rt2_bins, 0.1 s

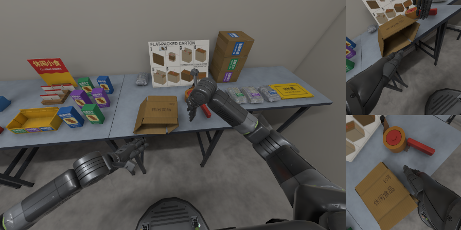R 525 -73 917, 22 77 -60, 34 -64 -69, 28, tips 55 104 74, 26 140 101, 4 153 102, -18 145 98, -40 121 88. L 315 113 828, -9 -25 -96, -98 20 4, 30, tips 55 -104 74, 27 -144 97, 4 -154 102, -18 -145 98, -40 -123 85. Base. Head -6 46. Camera 94 -8 1373, 66 -7 -75, -11 -99 1

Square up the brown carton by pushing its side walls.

0 128 128 128 128 128 128 180 128 128 128 128 128 128 128 128 128 128 128 128 128 128 128 131 132 135 116 140 142 176 128 128 128 128 128 128 128 128 128 128 128 128 128 128 128 128 128 128 128 128
